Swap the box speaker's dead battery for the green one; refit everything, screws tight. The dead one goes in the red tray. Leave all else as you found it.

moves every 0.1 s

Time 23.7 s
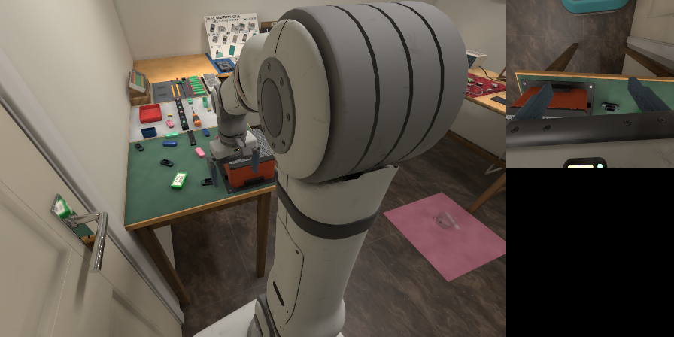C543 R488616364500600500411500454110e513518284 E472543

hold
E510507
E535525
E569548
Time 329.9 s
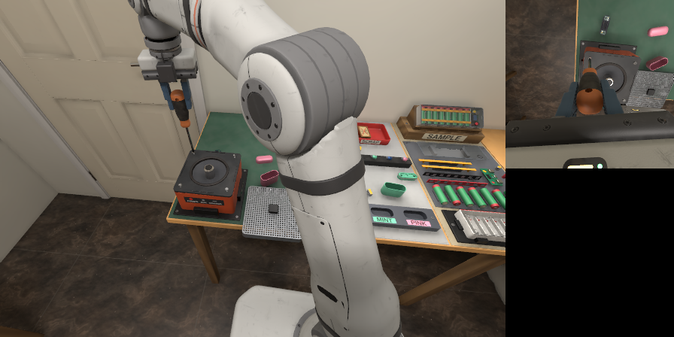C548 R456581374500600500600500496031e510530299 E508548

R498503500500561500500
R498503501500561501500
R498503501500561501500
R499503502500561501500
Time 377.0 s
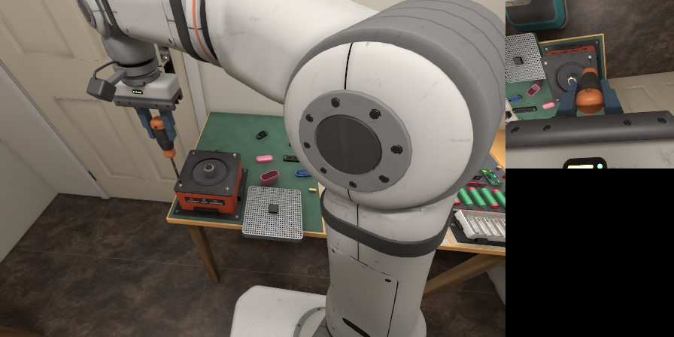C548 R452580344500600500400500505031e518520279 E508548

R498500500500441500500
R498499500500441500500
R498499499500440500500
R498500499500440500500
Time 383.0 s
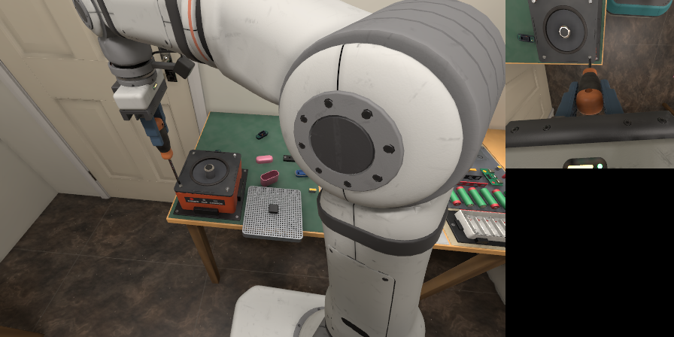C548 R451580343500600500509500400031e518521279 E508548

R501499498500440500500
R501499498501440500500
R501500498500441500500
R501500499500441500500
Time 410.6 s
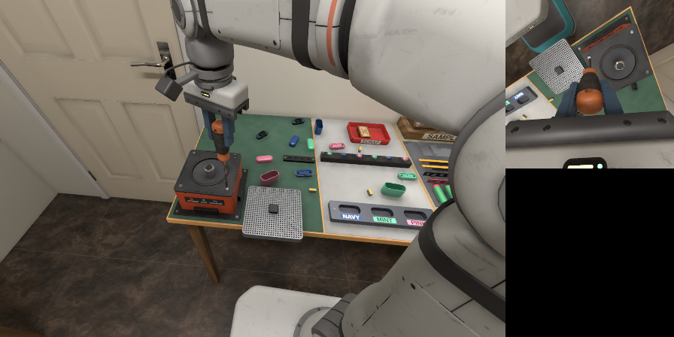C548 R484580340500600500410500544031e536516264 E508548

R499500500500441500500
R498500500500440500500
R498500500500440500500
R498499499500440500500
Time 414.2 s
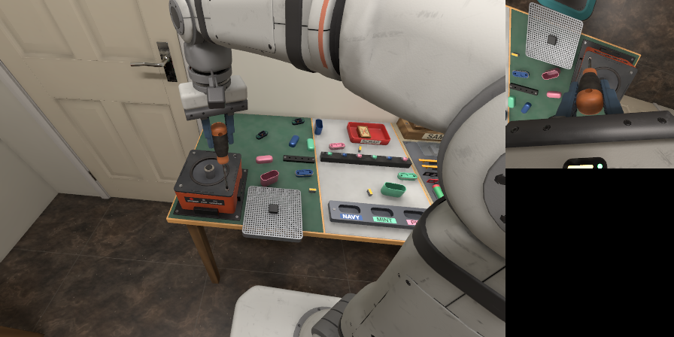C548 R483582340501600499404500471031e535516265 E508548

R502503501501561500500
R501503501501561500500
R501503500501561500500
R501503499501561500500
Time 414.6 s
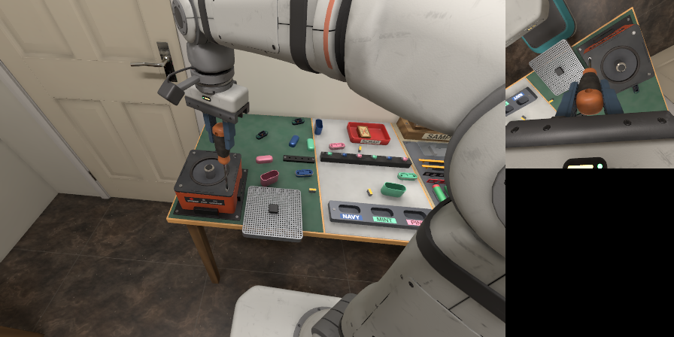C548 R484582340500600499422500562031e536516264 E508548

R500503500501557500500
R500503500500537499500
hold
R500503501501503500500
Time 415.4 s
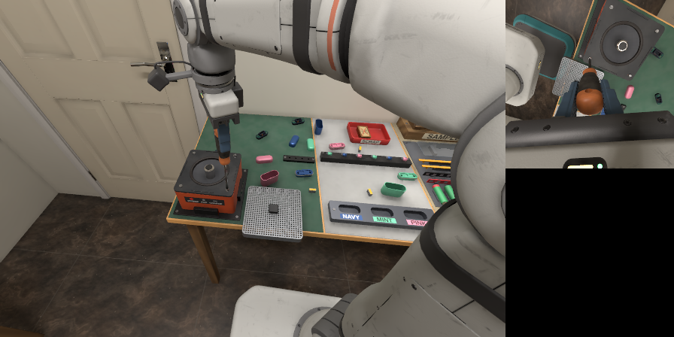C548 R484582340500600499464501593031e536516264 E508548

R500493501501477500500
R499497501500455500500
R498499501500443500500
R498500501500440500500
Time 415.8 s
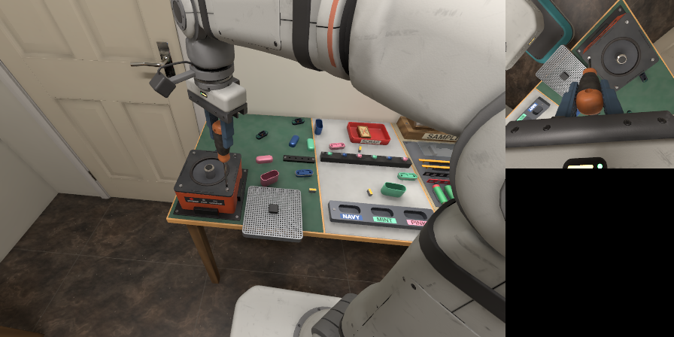C548 R484580340500600500422500563031e536516264 E508548

R499499501500440500500
R499500501500440500500
R499500500500441500500
R499500499500441500500
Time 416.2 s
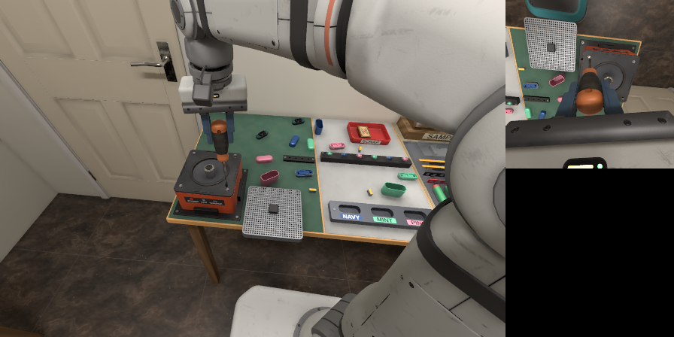C548 R483580340500600500402500482031e536516264 E508548

R498499499500440500500
R498500500500440500500
R499500499500440500500
R500500498500440500500
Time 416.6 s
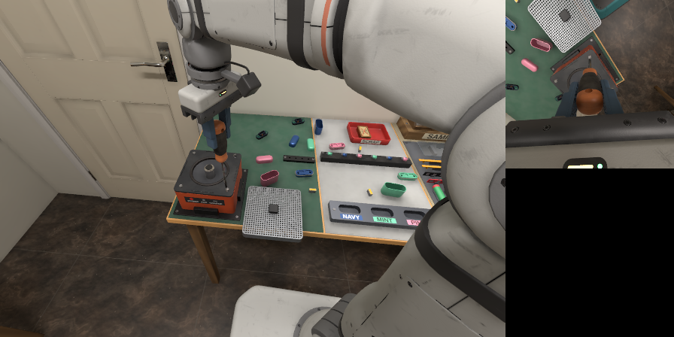C548 R482580340500600499449500414031e535516265 E508548

R500499498500440500500
R500499498500440500500
R500499499500440500500
R500500499500440500500
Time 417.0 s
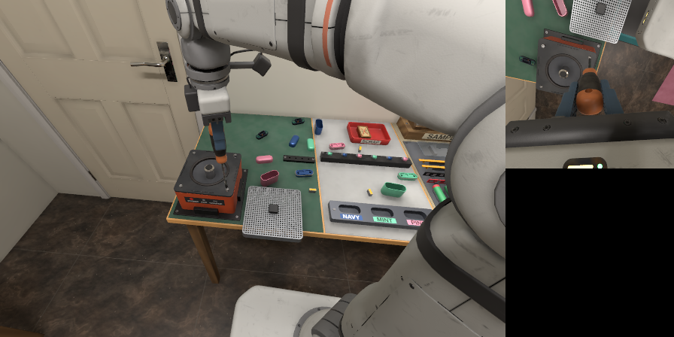C548 R482580339500600499521499402031e536516264 E508548

R501500499500440501500
R501500498500441501500
R502499498501441500500
R501500499501440500500
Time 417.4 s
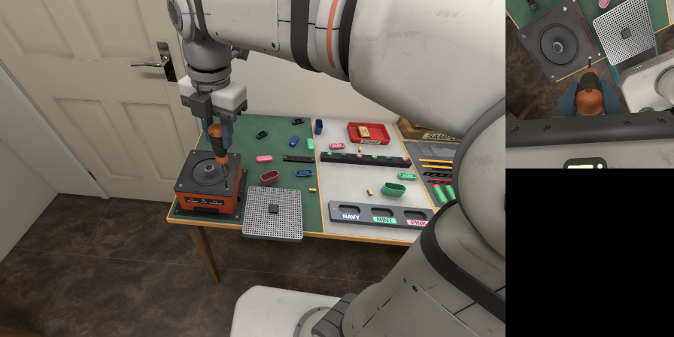C548 R483580339500600500588500452031e536516263 E508548

R501500500500440500500
R502500500499444500500
R501504500500464500500
R501508500500489500500
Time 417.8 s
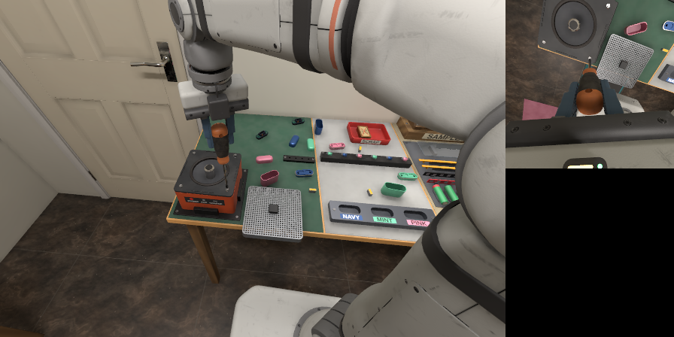C548 R483580339500600500595500530031e536516263 E508548

R500507500500521500500
R499503500500546500500
R498503500500558500500
R498503501500560500500
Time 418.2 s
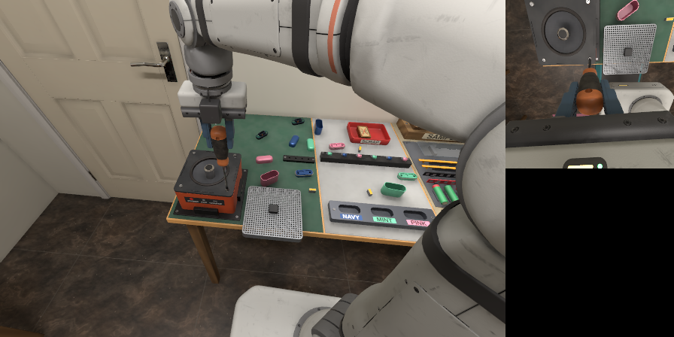C548 R483582339500600500599500483031e536516263 E508548

R498503501500561500500
R498503502500561500500
R498503502500561500500
R499503502500561500500
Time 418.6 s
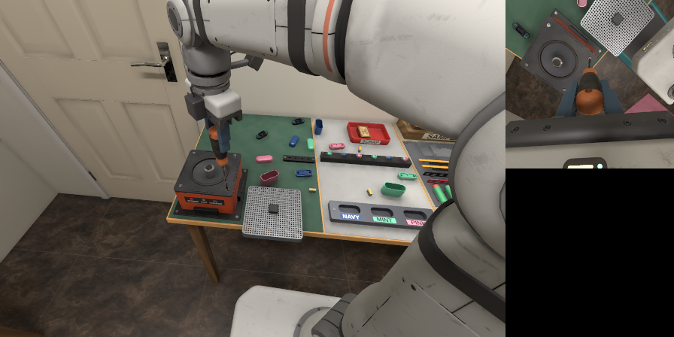C548 R482582339501600500552500415031e536516264 E508548

R499503502500561501500
R499503502500561501500
R500503502500561500500
R500503502500561500500
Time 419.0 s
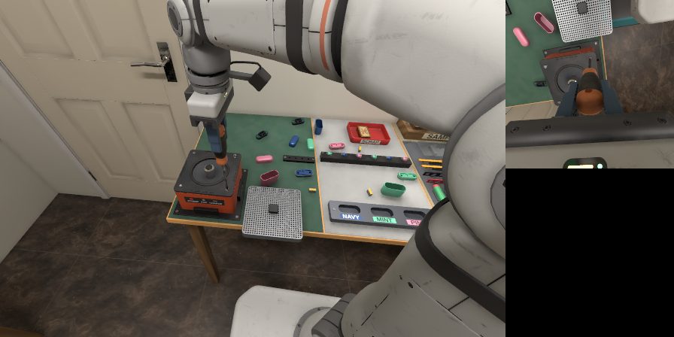C548 R482582340501600500480500402031e535516265 E508548

R500503502500561501500
R501503502501561501500
R501503502501561500500
R501503502501561500500
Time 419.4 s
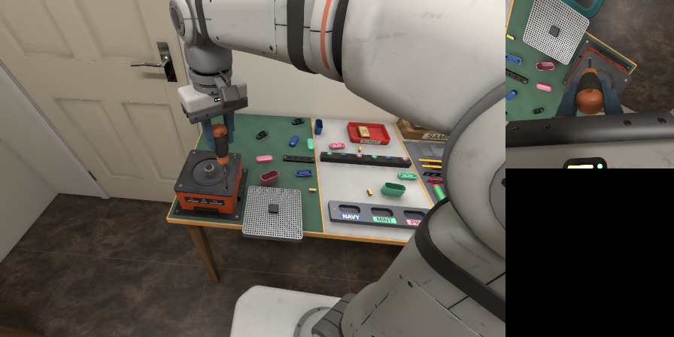C548 R483582340500600499408500461031e535516265 E508548

R501503501500561500500
R501503501501561500500
R501503500501561500500
R501503500501561500500
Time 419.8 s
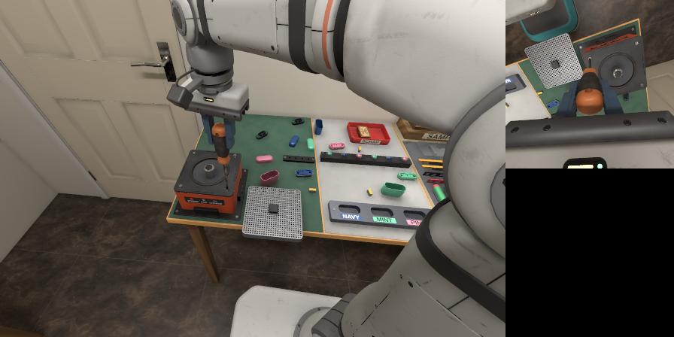C548 R483582340500600499406500534031e536516265 E508548

R501503500501561500500
R501503500501557500500
R500503500501537500500
hold
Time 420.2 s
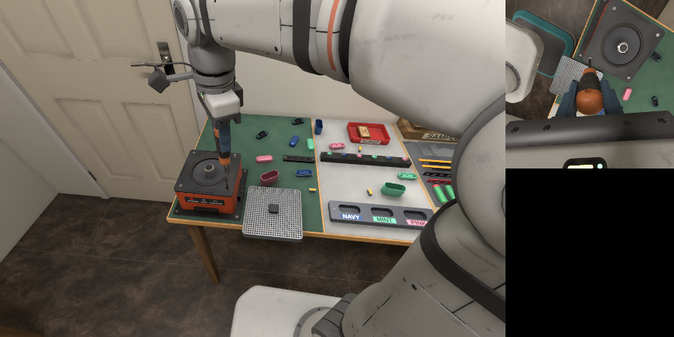C548 R484582340500600499459500591031e536516264 E508548

hold
R500503501500501500500
hold
hold
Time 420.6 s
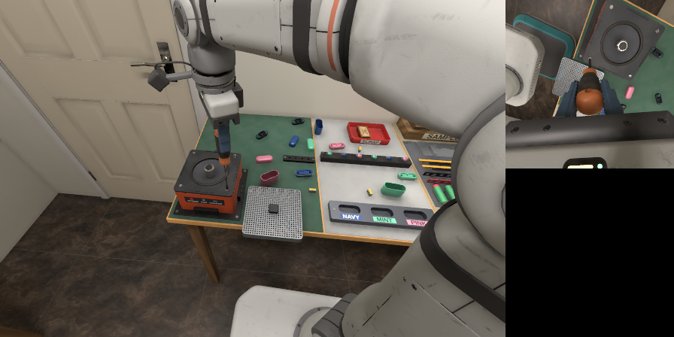C548 R484582340500600499464501593031e536516264 E508548

R500498501
R500494501501497500500
R499493501501477500500
R499496501500455500500
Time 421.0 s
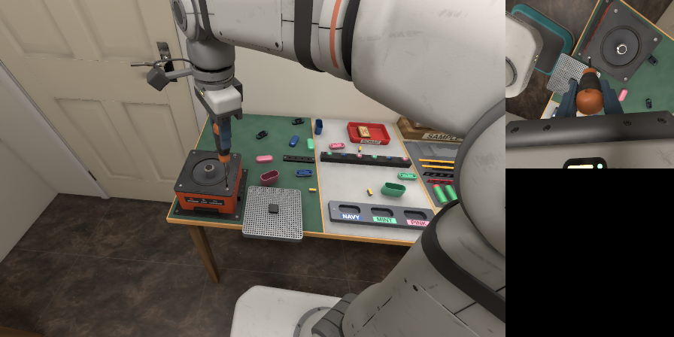C548 R484580340500600500445500584031e536516264 E508548

R499499501500443500500
R499500501500440500500
R499500500500440500500
R498500501500440500500
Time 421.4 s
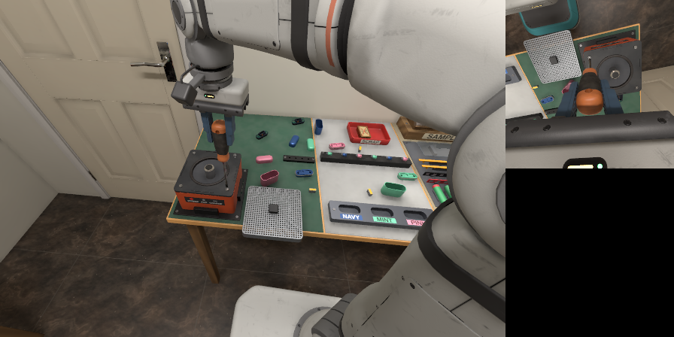C548 R483580340500600500401500514031e536516264 E508548

R498500501500440500500
R498499500500440500500
R499499499500441500500
R499500499500441500500
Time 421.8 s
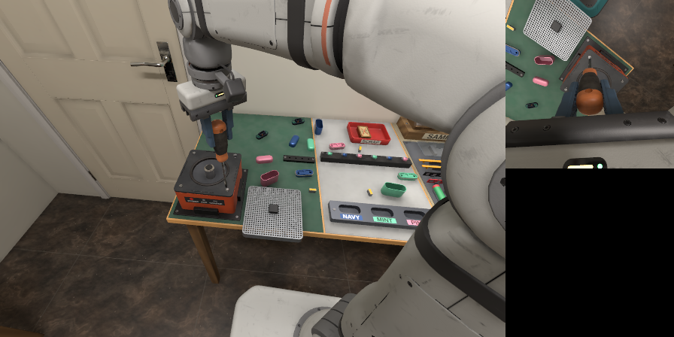C548 R483580340500600500424500435031e535516265 E508548

R499500498500440500500
R499500498500440500500
R500499499500440500500
R500499499500440500500
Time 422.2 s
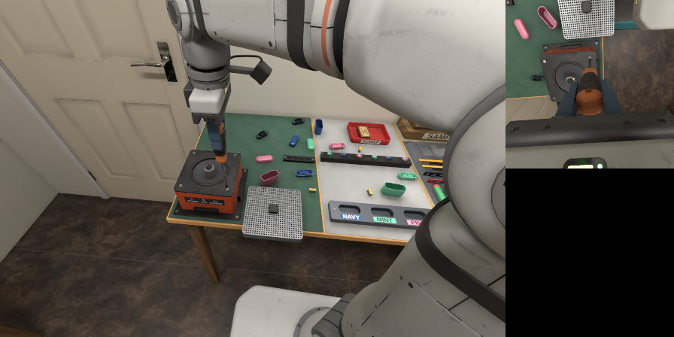C548 R482580340500600499500499400031e535516265 E508548

R500500498500440500500
R500500498500440500500
R501499498500440501500
R501499499500440501500
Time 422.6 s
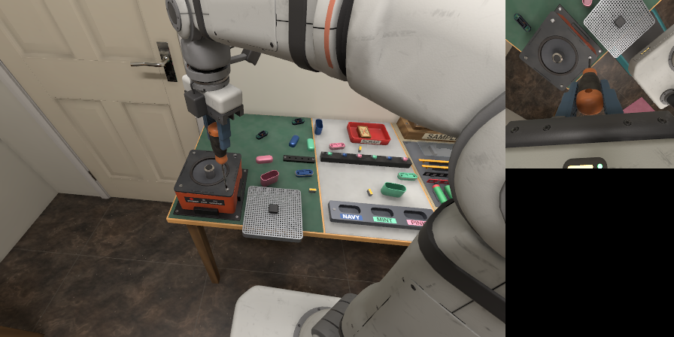C548 R483580339500600499576500435031e536516264 E508548

R502500499500440500500
R502500499500440500500
R502500500500441500500
R502500500500445501500
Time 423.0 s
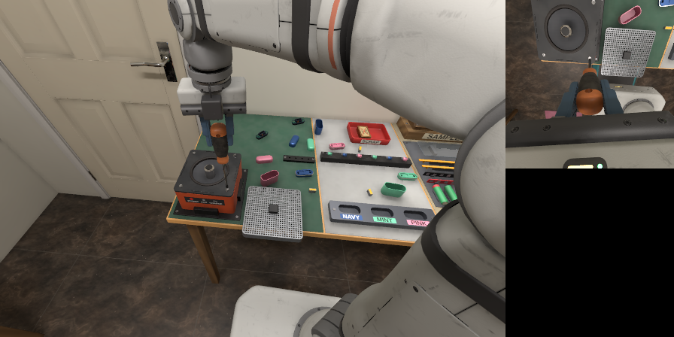C548 R483580339500600500600500503031e536516263 E508548

R501504500500464500500
R500508500500489500500
R499507500500521500500
R499503500500545500500
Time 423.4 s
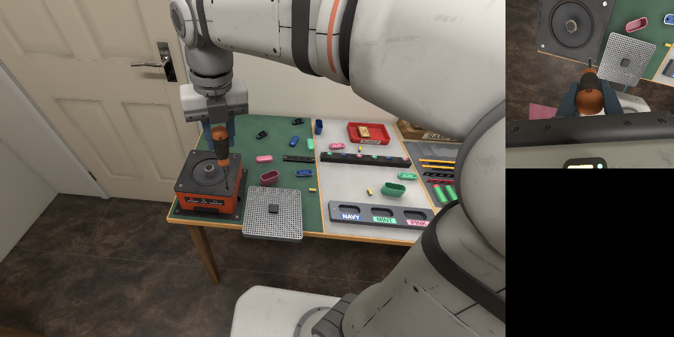C548 R483582339500600500597500523031e536516264 E508548

R498502500500558500500
R498502501500561500500
R498502501500561500500
R498502501500561500500
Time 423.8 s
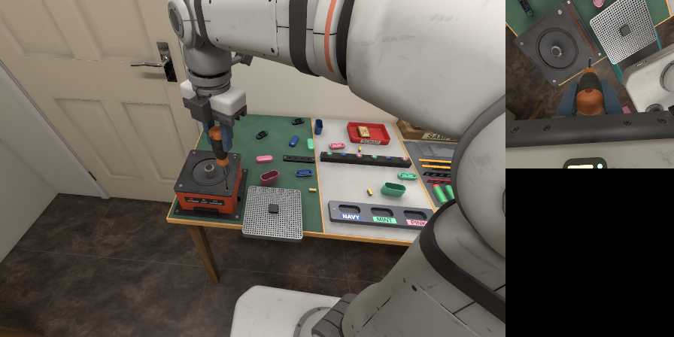C548 R483582339500600500576500435031e536516264 E508548

R498502502500561500500
R499502502500561500500
R499502502500560501500
R500502502501560501500
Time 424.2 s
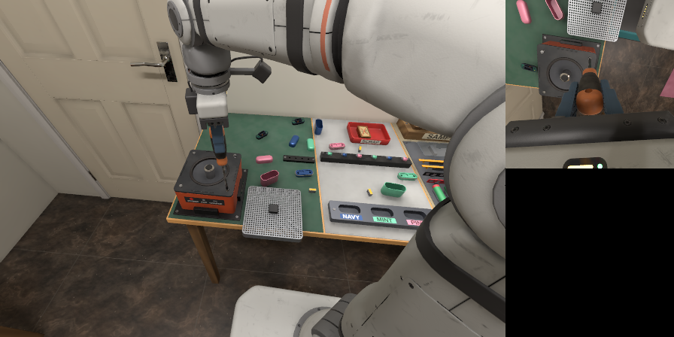C548 R482582340500600500501500400031e535516265 E508548

R500502502500561500500
R500502503500561500500
R500502502500561500500
R501502501501561500500
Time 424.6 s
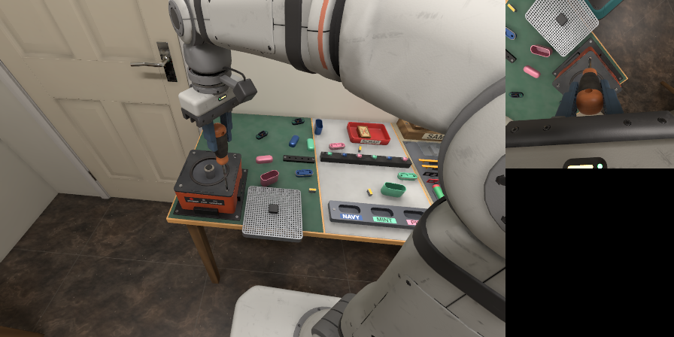C548 R483582340501600499425500434031e535516265 E508548

R501502501501561500500
R501502501501561500500
R501502501501561500500
R501502501501561500500
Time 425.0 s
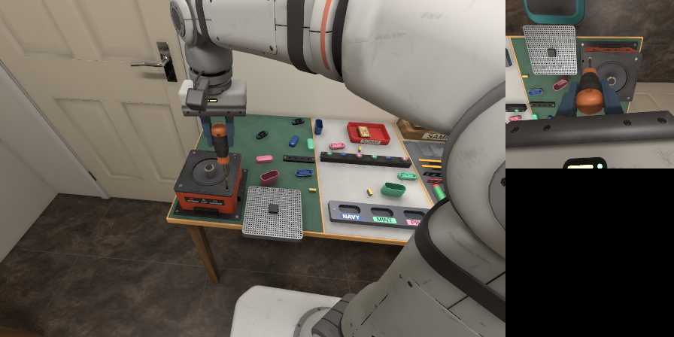C548 R483582340501600499400501502031e535516265 E508548

R502502501501561500500
R502502500501561500500
R501502500501561500500
R501502500501557500500
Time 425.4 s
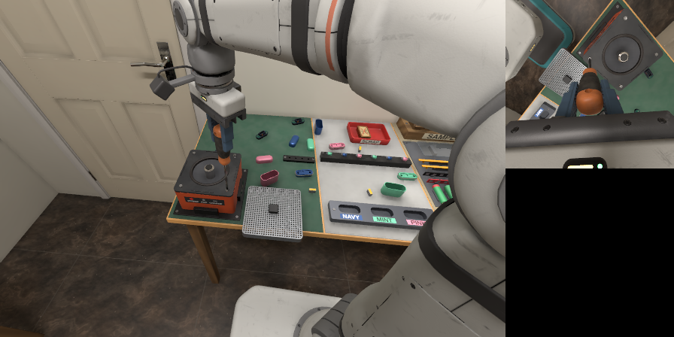C548 R484582340500600499445501583031e536516264 E508548

R500502500501537500500
R500502500501515500500
hold
hold
R500498501
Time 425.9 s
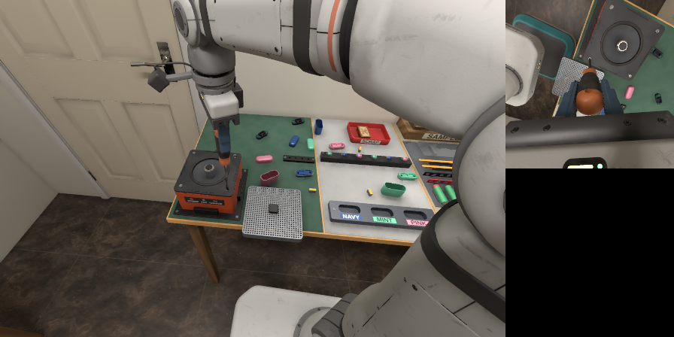C548 R484582340500600500464500593031e536516264 E508548

R500494501500497500500
R499493502501477500500
R499496501501455500500
R499499501500443500500
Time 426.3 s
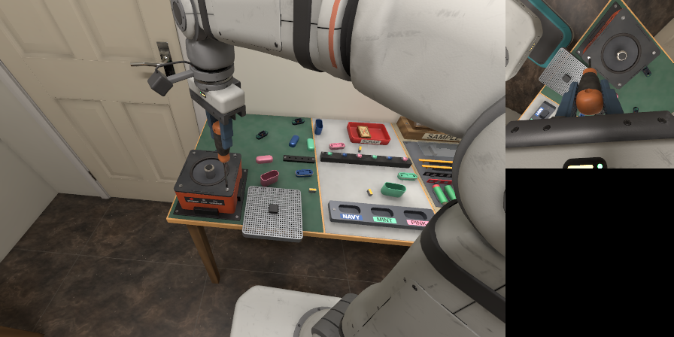C548 R484580340500600500429500571031e536516264 E508548

R499500501500441500500
R499500501500440500500
R498500500500440500500
R498500500500440500500
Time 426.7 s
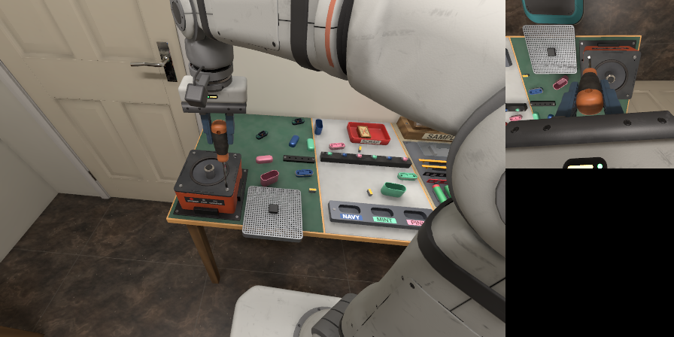C548 R483580340500600500400500493031e536516264 E508548

R498500500500440500500
R499499499500440500500
R499499499500441500500
R499499499500441500500
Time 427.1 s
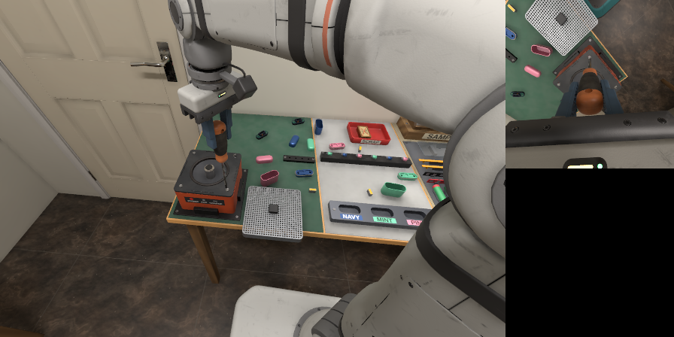C548 R482580340500600500440499420031e536516264 E508548

R499500499500440500500
R500500498501440500500
R500500498501440500500
R500499498500440500500
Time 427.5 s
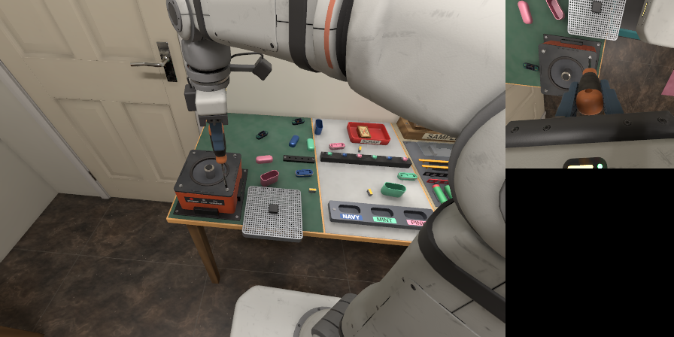C548 R482580340500600500521500402031e536516264 E508548

R500500499500440500500
R501500499500440500500
R502499498500440500500
R502499499500440500500
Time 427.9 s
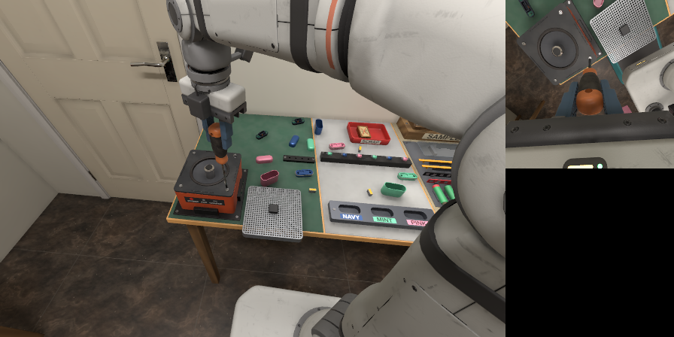C548 R483580339500600500588500452031e536516264 E508548

R501500499500440500500
R502500500500441500500
R502501500500444500500
R501504500500464500500
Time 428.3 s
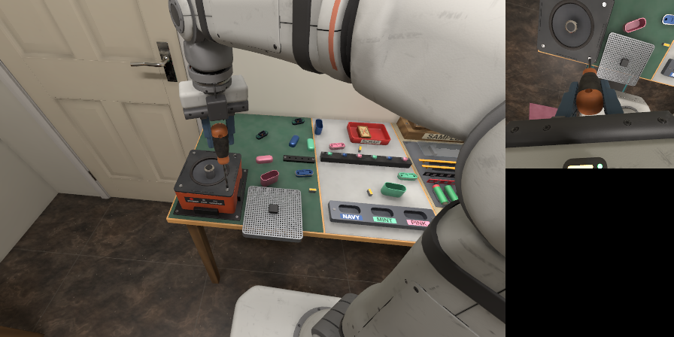C548 R483581339500600500595500530031e536516263 E508548

R500507500500490500500
R499506500500521500500
R499503500500545500500
R498502500500558500500
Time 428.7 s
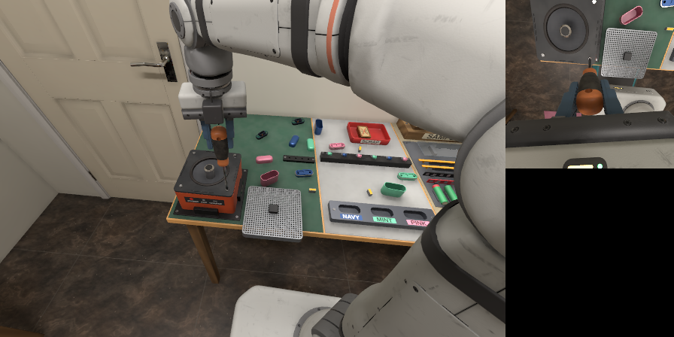C548 R483582339500600500600500494031e536516264 E508548

R498502501500561500500
R498502501500561500500
R498502501500560500500
R499503502500560500500
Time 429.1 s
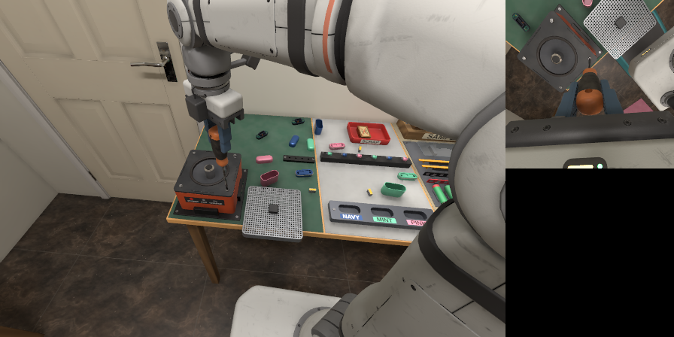C548 R482582339501600500561500421031e536516264 E508548

R499503502500561500500
R499503502500561500500
R499503502500561500500
R500503502500561500500
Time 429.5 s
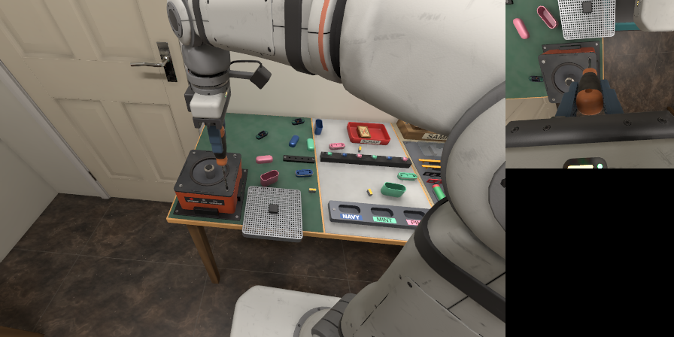C548 R482582340501600499480500402031e535516265 E508548

R500503502501561501500
R501503502501561500500
R501502502501561500500
R501503502500561500500
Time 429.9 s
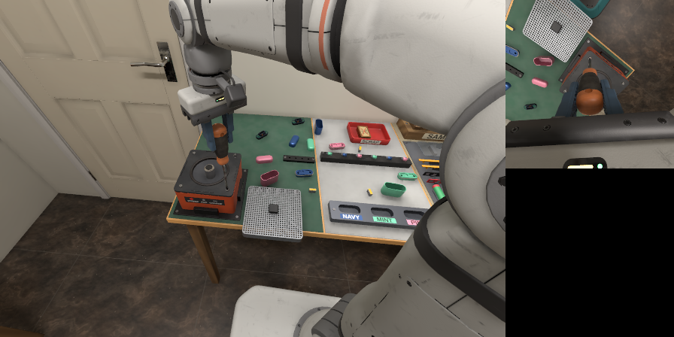C548 R483582340501600499413500451031e535516265 E508548

R501503501501561500500
R501502501501561500500
R501502501501561500500
R502502501501561500500
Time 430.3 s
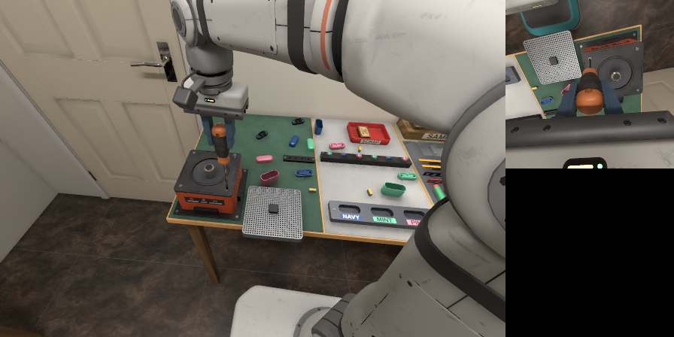C548 R483582340500600499406501534031e535516265 E508548

R501502500501561500500
R501502500501561500500
R501502500501557500500
R500502500501537500500
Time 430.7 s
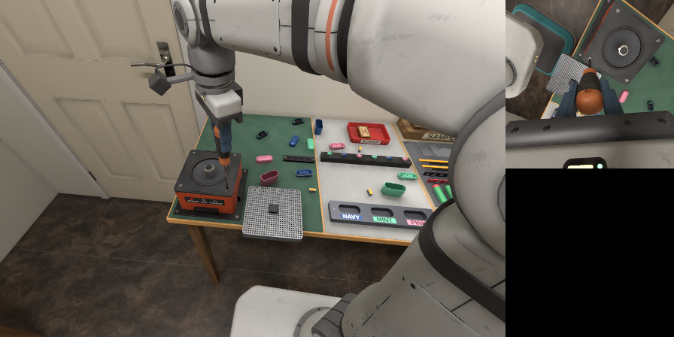C548 R484582340500600499459501591031e536516264 E508548

R500502500501515500500
hold
hold
R500498501
R500494501500497500500
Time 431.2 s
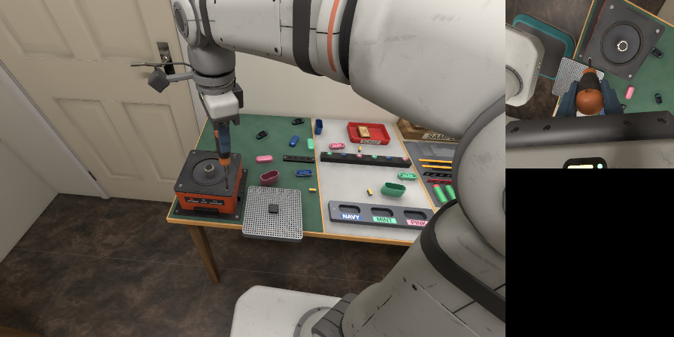C548 R484582340500600499464500593031e536516264 E508548

R500493502501477500500
R499497501501455500500
R498499501500443500500
R499500501500440500500
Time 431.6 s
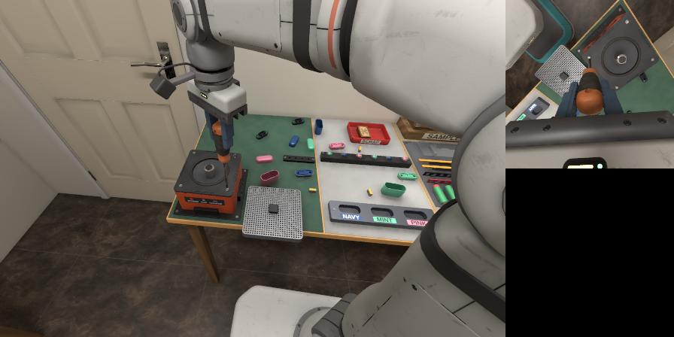C548 R484580340500600500422500563031e536516264 E508548

R499500501500440500500
R499500500500440500500
R498500500500441500500
R498499500500441500500
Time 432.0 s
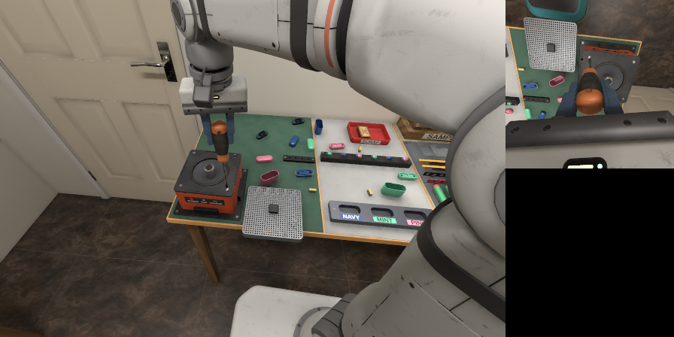C548 R483581340500600500400500493031e536516264 E508548

R498499499500440500500
R499500499500440500500
R499500499500440500500
R499499499500440500500
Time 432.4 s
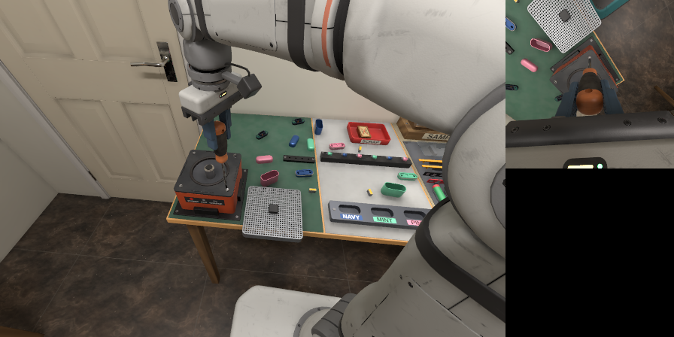C548 R482581340500600500449499414031e535516265 E508548

R499499498500440500500
R500500498501440500500
R501500498501440500500
R501500498500440500500
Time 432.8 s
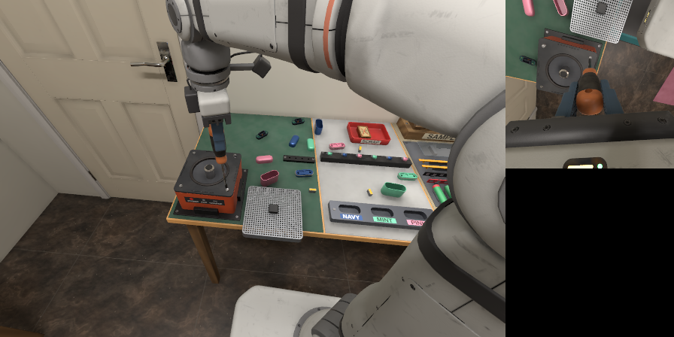C548 R482580339500600500532500405031e536516264 E508548

R501500499500441500500
R501499499500441500500
R501499499500440500500
R501499499500440500500
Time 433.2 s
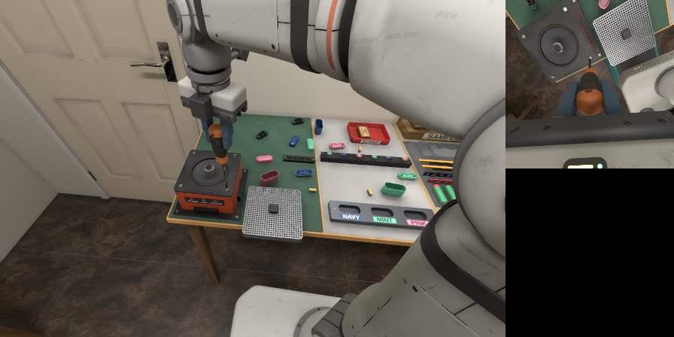C548 R483580339500600500592500462031e536516264 E508548

R502500500500440500500
R502500500500444500500
R501500500500464500500
R500499500500486500500
